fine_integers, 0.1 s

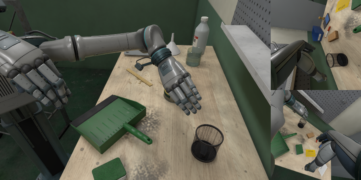R 493 142 1243, 0 0 -100, 79 61 0, 93, tips 15 -10 122, 21 103 119, 4 105 123, -13 105 119, -28 101 98. L 604 482 1103, 52 42 -75, -74 66 -14, 93, tips 15 10 122, 21 -103 119, 4 -105 123, -13 -106 119, -28 -102 98. Camera 834 139 1461, -64 44 -63, 59 80 -4
49254,14156,124346,13884,28177,4,9310,1482,-971,12204,2128,10338,11907,393,10506,12291,-1256,10535,11947,-2838,10148,9843,60411,48198,110341,-10455,21861,2151,9310,1497,977,12200,2127,-10342,11905,396,-10494,12290,-1256,-10561,11937,-2831,-10154,9840

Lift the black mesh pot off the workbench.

49266,14167,124340,13885,28180,2,9310,1481,-970,12204,2128,10337,11907,393,10506,12291,-1256,10535,11947,-2838,10148,9843,62109,48038,108267,-8674,21394,2383,9310,1496,976,12201,2127,-10339,11906,396,-10490,12291,-1257,-10562,11937,-2831,-10152,9841
